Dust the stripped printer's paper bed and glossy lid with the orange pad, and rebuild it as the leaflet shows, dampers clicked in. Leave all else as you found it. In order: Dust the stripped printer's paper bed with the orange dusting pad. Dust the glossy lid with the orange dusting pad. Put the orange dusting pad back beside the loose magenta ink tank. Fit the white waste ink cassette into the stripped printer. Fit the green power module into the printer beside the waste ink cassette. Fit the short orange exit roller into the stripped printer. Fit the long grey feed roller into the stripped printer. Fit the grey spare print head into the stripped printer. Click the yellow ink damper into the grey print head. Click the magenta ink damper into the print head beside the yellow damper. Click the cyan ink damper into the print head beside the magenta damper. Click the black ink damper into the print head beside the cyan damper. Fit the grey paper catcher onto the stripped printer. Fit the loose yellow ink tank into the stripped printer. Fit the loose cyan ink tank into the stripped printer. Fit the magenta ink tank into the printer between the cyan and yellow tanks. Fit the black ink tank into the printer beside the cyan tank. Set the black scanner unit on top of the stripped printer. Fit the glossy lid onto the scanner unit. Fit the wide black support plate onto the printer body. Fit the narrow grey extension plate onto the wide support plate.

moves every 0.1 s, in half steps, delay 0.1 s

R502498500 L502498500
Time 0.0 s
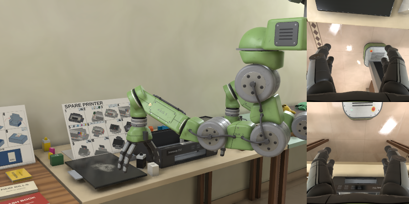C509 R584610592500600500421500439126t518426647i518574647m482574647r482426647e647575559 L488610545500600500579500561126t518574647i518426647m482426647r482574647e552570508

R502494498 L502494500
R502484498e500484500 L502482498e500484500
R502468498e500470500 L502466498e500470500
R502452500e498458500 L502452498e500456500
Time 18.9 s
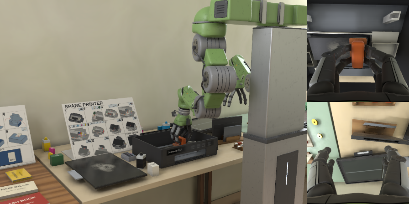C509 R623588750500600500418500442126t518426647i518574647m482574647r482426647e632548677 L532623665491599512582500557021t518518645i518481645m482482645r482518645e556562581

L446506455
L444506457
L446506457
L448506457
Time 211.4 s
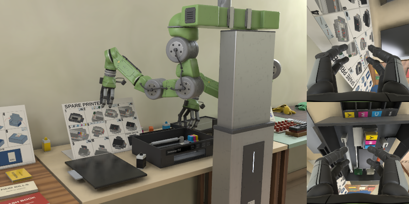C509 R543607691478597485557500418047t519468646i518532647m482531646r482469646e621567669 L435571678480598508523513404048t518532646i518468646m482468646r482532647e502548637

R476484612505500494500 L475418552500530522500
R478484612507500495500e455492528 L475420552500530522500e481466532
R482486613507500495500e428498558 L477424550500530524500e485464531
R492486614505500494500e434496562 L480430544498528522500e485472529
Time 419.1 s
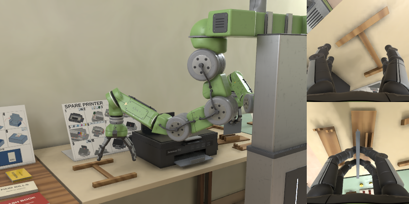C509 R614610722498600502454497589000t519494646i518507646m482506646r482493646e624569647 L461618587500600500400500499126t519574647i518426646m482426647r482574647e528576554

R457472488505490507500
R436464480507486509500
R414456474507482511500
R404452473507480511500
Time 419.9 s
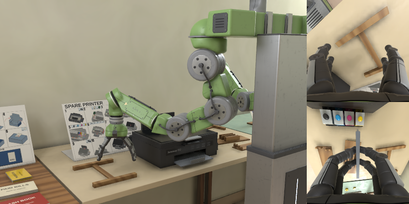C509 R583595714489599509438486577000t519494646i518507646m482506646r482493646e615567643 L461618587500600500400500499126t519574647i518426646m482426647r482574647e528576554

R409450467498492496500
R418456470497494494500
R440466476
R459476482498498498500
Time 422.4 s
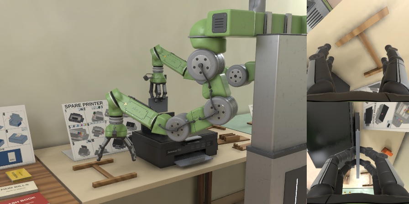C509 R504573693500600501441499581000t518494646i518507646m482506646r482493646e564534649 L461618587500600500400500499126t519574647i518426646m482426647r482574647e528576554

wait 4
R508498499
hold
hold
hold
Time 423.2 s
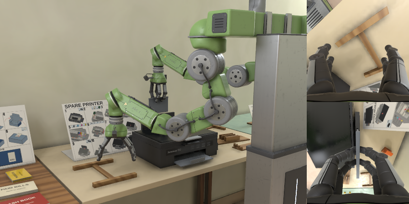C509 R505573693500600501441499581000t518494646i518507646m482506646r482493646e564535649 L461618587500600500400500499126t519574647i518426646m482426647r482574647e528576554

R506502497
R506510497502500500500
R504518496
R504524496
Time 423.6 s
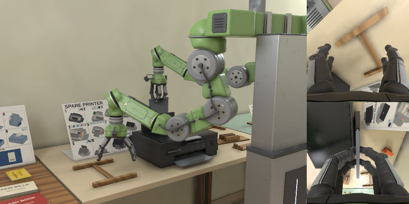C509 R505575693500600502441498581000t518494646i518507646m482506646r482493646e565537648 L461618587500600500400500499126t519574647i518426646m482426647r482574647e528576554

R504530496
R506540499t500526484i500463473m500464476r500536475
R506542501
R508542503t500527483i500464474m500463475r500534478
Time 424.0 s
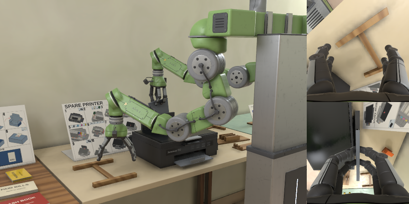C509 R505579692500600504441497580000t518494646i518507646m482506645r482494643e564539647 L461618586500600500400500499126t519574647i518426646m482426647r482574647e528576554

R510538503
R512534503
R514532503
hold
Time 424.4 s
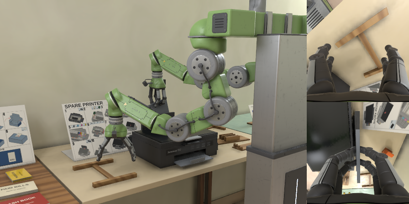C509 R504580692501600504440497580000t518494646i518507646m482506645r482494642e564540647 L461618587500600500400500499126t519574647i518426646m482426647r482574647e528576554

hold
hold
R514516505
R514504505
R514488505
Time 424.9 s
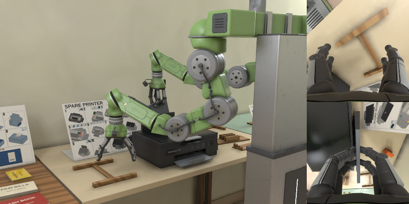C509 R504580692501600504441497580000t518494646i518507646m482506645r482494642e564539647 L461618587500600500400500499126t519574647i518426646m482426647r482574647e528576554

R512474503
R508470501
R504470496t500526484m500461473r500535478
R505480494
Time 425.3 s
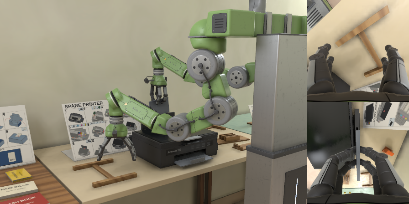C509 R505576694500600502441498581000t518494646i518507646m482507646r482493644e565537648 L461618588500600500400500499126t519574647i518426646m482426647r482574647e528576554

R504488496
R504494498
Ri500464475m500461472r500535476
hold
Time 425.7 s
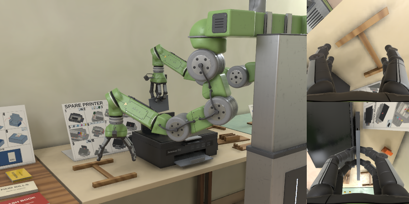C509 R505573693500600502441499581000t519494646i518507646m482507647r482493645e564535648 L461618587500600500400500499126t519574647i518426646m482426647r482574647e528576554

hold
hold
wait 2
R504500498497500506500
R506500499497500510500
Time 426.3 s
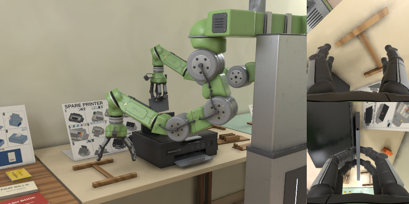C509 R505573693500600501441499581000t519494646i518507646m482507647r482493645e564535648 L461618587500600500400500499126t519574647i518426646m482426647r482574647e528576554

R506502499497500512500
R506500499497500512500t500525485i500464476m500460471r500536475
R504500498497502508500
R504500498498502504500
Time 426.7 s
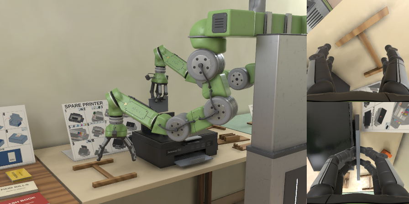C509 R505574693491600499441496581000t519494646i518507646m482507647r482493645e567540649 L461618587500600500400500499126t519574647i518426646m482426647r482574647e528576554

R504498498
hold
hold
hold
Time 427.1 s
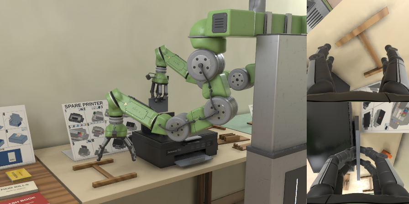C509 R505574693491600498442496581000t519494646i518507646m482507647r482493644e567540649 L461618587500600500400500499126t519574647i518426646m482426647r482574647e528576554

hold
R504498498
Ri500465476m500460470r500536473
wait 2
R504504498500500502500
R504512500
R504520500
R504522498
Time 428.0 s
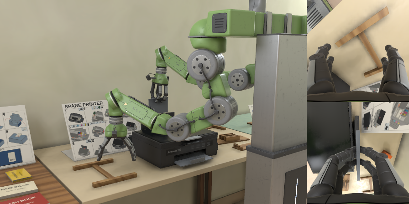C509 R505576693490599498442496581000t519494646i518507646m482507647r482493644e568542649 L461618587500600500400500499126t519574647i518426646m482426647r482574647e528576554

R504530498
R504534498
R504530498i500465477
R504520498
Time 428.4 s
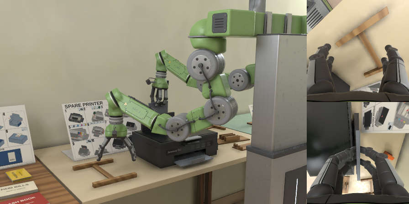C509 R505582693490599498442496581000t519494646i518507646m482507647r482493644e568546649 L461618587500600500400500499126t519574647i518426646m482426647r482574647e528576554

R504512498
R504504498
Rt500524486m500460469r500537473
hold
